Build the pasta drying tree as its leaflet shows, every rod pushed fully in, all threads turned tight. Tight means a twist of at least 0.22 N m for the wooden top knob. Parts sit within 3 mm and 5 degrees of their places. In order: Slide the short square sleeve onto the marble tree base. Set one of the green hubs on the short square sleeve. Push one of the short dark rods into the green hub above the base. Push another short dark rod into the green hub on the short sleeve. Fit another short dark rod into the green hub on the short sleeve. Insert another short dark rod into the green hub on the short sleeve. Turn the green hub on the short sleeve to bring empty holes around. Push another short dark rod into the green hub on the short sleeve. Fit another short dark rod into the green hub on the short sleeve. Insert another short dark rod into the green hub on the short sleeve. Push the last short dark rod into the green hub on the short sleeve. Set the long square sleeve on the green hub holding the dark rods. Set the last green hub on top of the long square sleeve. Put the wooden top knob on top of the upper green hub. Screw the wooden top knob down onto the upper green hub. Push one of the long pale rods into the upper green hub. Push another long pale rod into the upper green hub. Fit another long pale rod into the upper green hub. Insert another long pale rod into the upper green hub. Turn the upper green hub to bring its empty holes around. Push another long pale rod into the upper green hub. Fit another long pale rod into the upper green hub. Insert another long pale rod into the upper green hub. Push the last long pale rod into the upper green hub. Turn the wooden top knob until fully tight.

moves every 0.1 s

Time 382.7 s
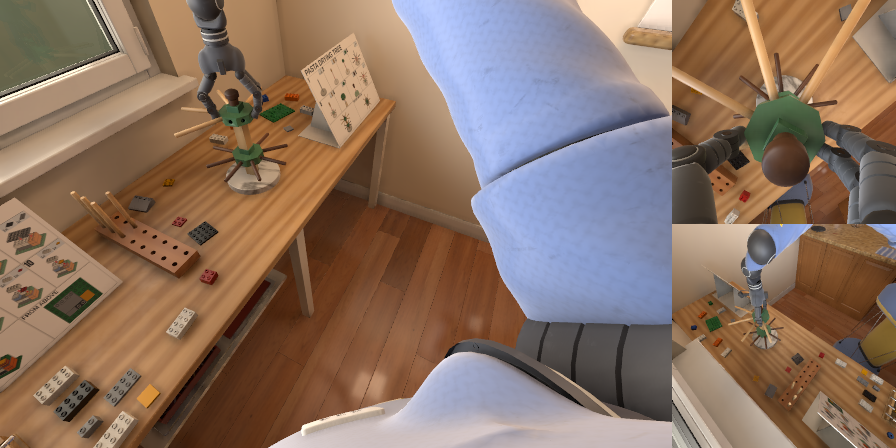C549 R426607452500600500597501523092t500441676i515558678m485552678e511494383

Rt500490500i500509500m500516500
Rt500491500i500505500m500512500
Rt500498500m500505500
Rm500499500
R500495499m500499500
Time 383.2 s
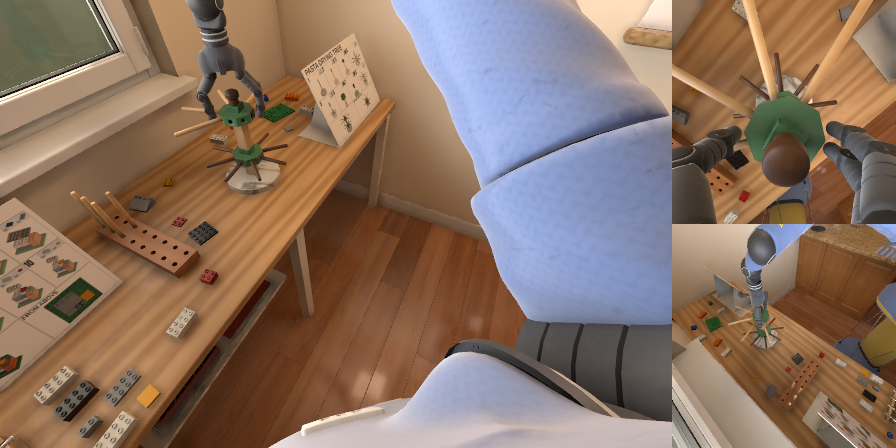C549 R426607452500600500597500523109t500433677i515565678m485565678e511494383

R500488499t500501500
R500482498
R499477498
R499477499
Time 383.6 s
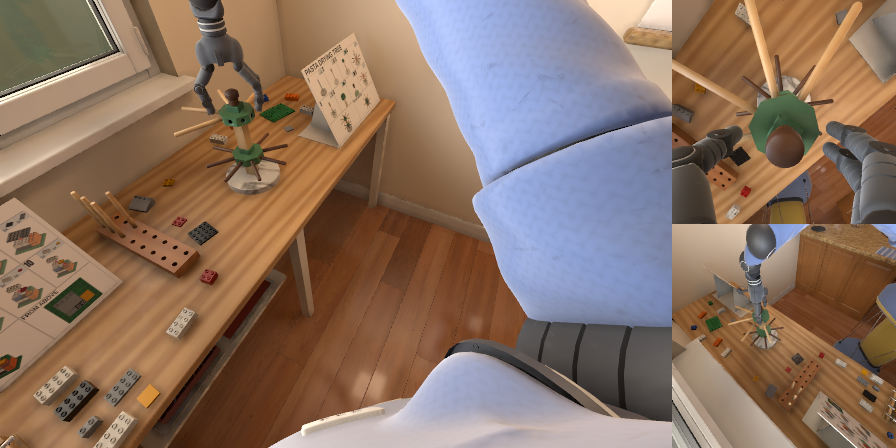C549 R426600452500600500597500523108t500434677i515565678m485564678e511490382

R499481499
R500488499
R500492499
R500495498
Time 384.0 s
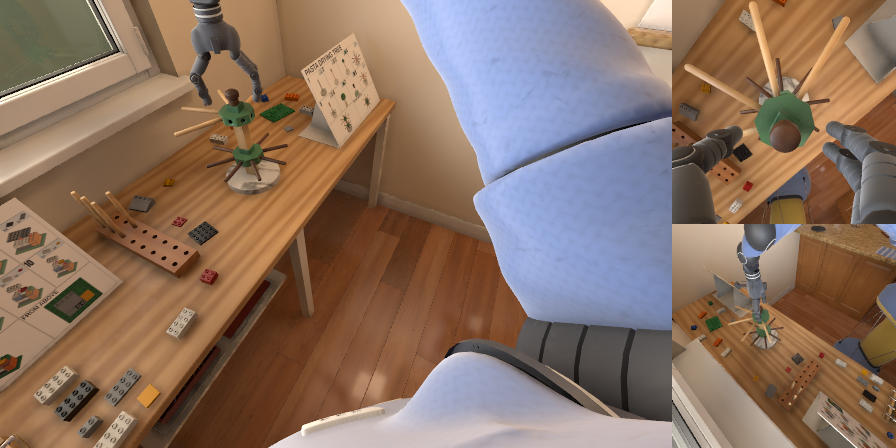C549 R426595452500600500597500523108t500434677i515565678m485564678e510488380

R500497498
hold
hold
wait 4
R500490498t500508500i500492500m500492500
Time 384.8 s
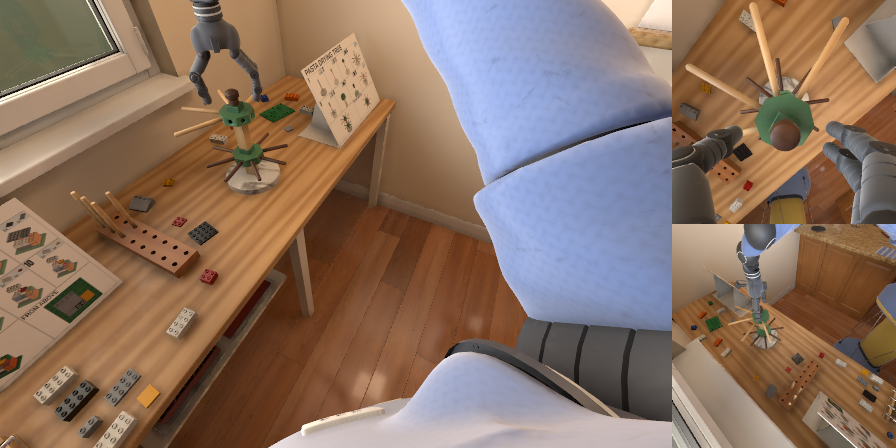C549 R426594452500600500597500523108t500434677i515565678m485564678e510487380

R500482497t500512500i500489500m500488500
R503477490501503500500i500488500m500488500
R508481481503507501500t500507500i500488500m500488500
R514499469504512502500t500504500i500488500m500488500
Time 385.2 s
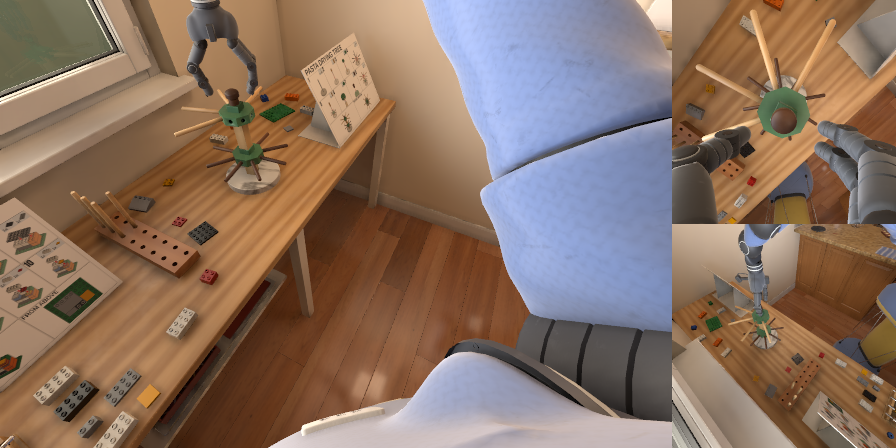C549 R428586448499600502598500519084t500446677i515552678m485551678e516482379

R518522459504515503500t500504500i500488500m500488500
R516537460504514503500t500507500i500488500m500488500
R513544465504512503500t500512500i500488500m500488500
R510550471503510503500t500512500i500488500m500488500
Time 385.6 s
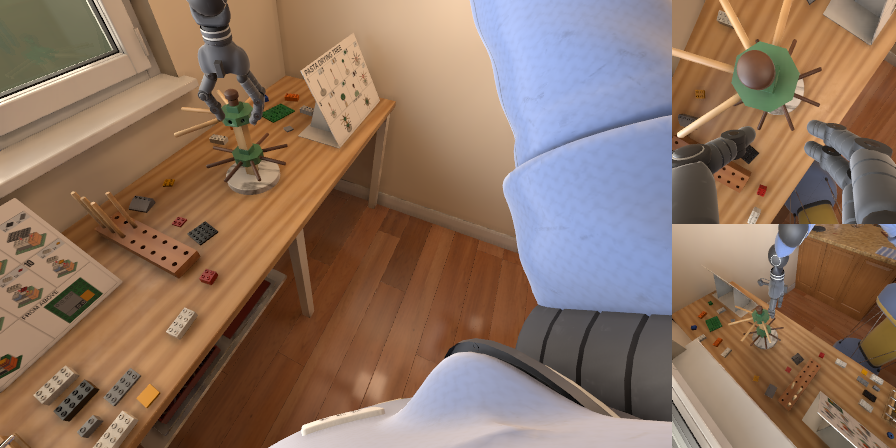C549 R434601433496599510600504498062t500453677i515538678m485537678e535486385

R508551476502508503500t500512500i500487500m500488500
R508550479501507502500t500512500i500487500m500488500
R507547482501506502500t500512500i500493500m500494500
R506540485501505502500t500512500i500494500m500494500
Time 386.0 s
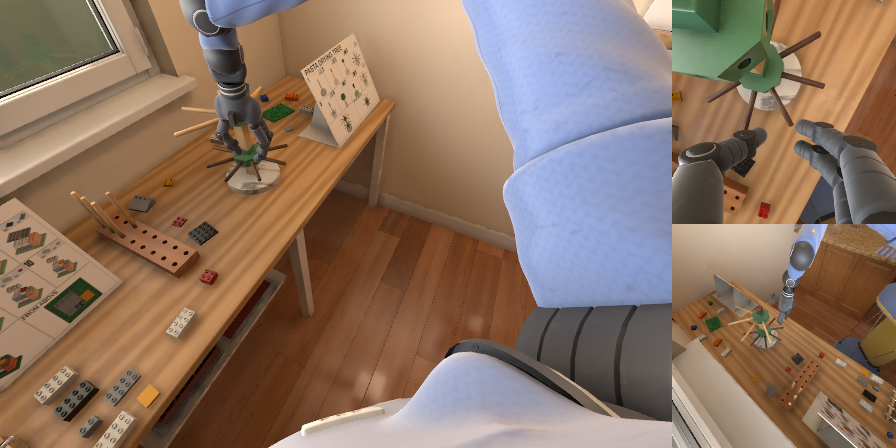C549 R438623424494599513599508486033t500468677i515523678m485524678e542499391

R505532487501504501500t500501500i500498500m500498500
R503523492501502501500t500505498i500493498m500493498e499514505
R500517496t500504500i500498500m500498500
R499510498t500504500i500499500
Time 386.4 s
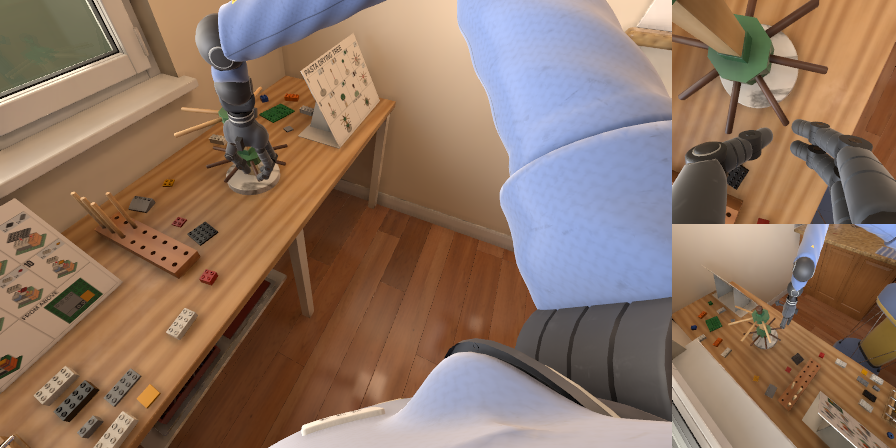C549 R439635421493599514598510483021t500475676i515518677m485519677e542505393

R500505499500501500500t500503501
R499501500t500503499i500497499m500496499
Rt500509496i500492497m500491497
Rt500501500i500501500m500501500
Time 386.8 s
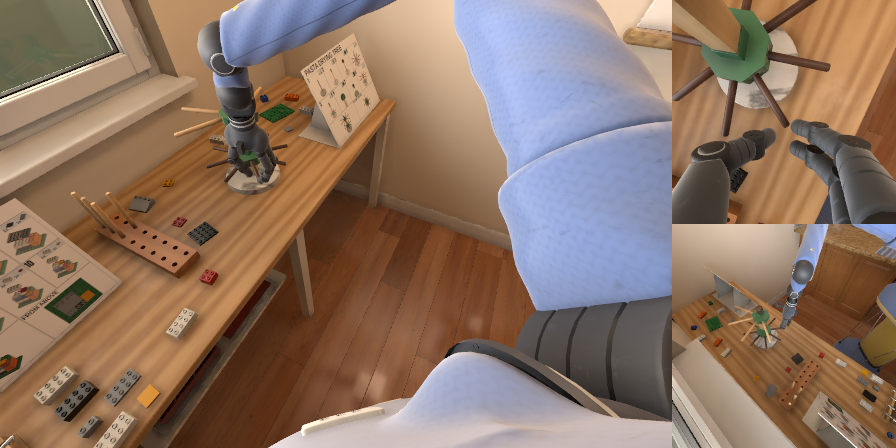C549 R439637421493599514598510482014t500480675i515516677m485516677e542506394

R500498499i500503501m500503501
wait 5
R499499499
hold
hold
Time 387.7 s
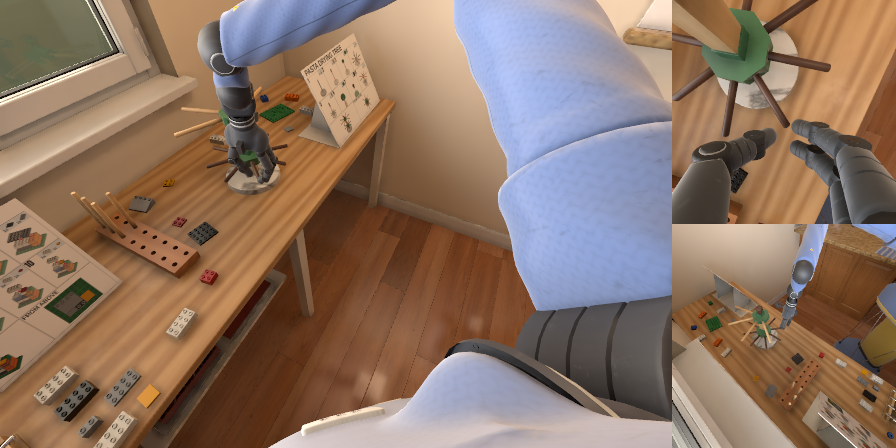C549 R439637421493599514598510482017t500479676i515519678m485519678e542507394

hold
R499503501
R499508503
R499511503
R498512502501499500500
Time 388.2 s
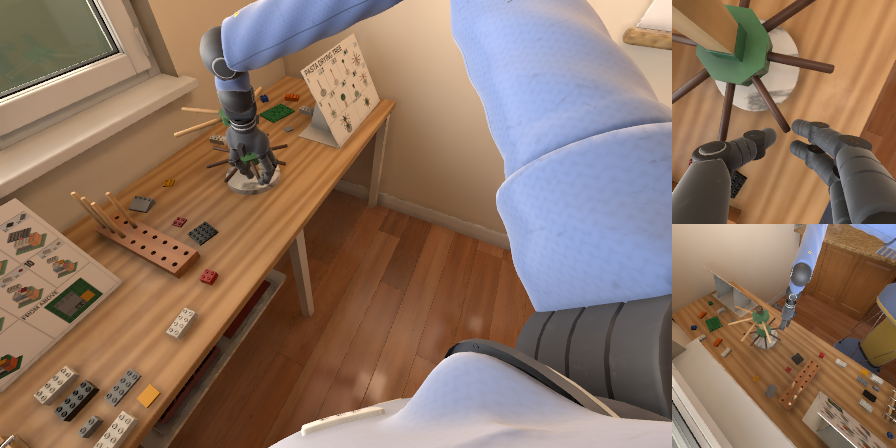C549 R439640422493599514598509482017t500479676i515519678m485519678e541509394

R498510501
R499507501
R502503501500498500500
R504500501500496500500
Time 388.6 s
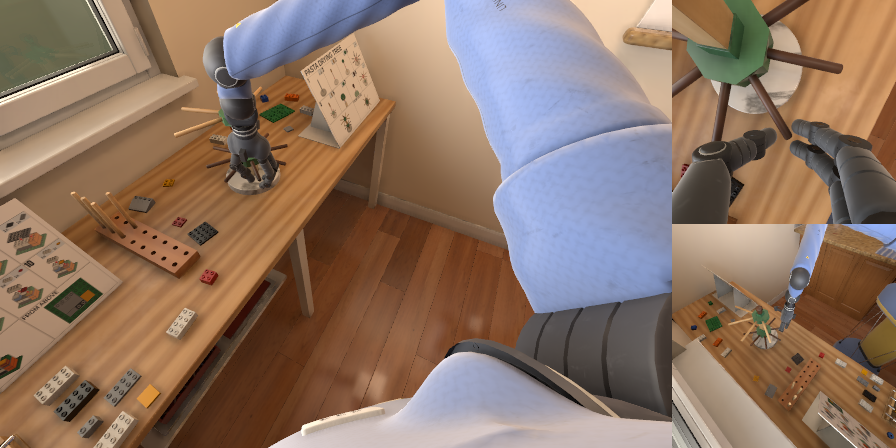C549 R439644423493599515598509484017t500479676i515519678m485519678e540511395

R506499501500495500500
R506499502500495500500
R505498502500495500500
R504498502500495500500
